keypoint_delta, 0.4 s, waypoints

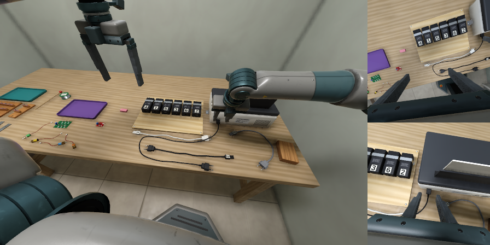R 180 429 415, 5 93 37, 99 0 -12, 47. L -221 225 415, 0 100 0, 97 0 -25, 128. Camera 516, 0 74 67, 100 0 0

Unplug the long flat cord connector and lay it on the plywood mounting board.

R500508502507500499493500501 L500500499500500501500500501
